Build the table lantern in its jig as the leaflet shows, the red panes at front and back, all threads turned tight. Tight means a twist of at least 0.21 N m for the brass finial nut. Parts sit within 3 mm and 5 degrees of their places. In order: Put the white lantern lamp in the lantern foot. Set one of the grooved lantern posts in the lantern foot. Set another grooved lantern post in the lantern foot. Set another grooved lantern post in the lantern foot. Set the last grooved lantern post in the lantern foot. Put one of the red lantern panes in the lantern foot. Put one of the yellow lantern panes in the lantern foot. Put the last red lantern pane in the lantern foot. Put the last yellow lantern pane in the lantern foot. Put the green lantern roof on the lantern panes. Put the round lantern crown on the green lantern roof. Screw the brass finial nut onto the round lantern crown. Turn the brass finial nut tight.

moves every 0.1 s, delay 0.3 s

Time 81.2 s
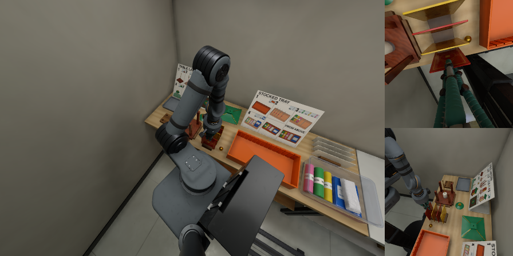C556 R527685355501600502600499501008e514554343

R500488500
R499474500
R500461500
R500452500
R500447500
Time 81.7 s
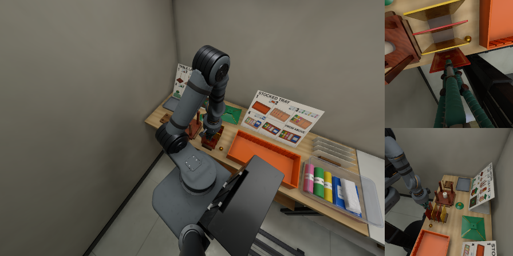C556 R527681355501600503600499501008e510550340

R499446500
R497446502499500501500e465493472
R492448504
R479458512
R467470521
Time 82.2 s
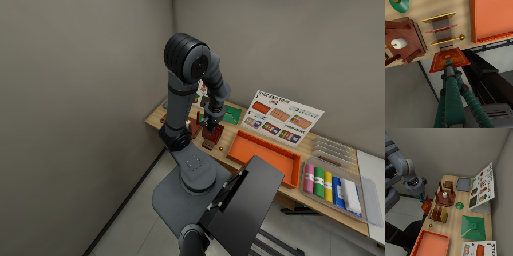C556 R527654355501600503600499501007e491540324

R458483526499500501500
R454491529
R452496529500500501500
R452497529
R452497529500500502500
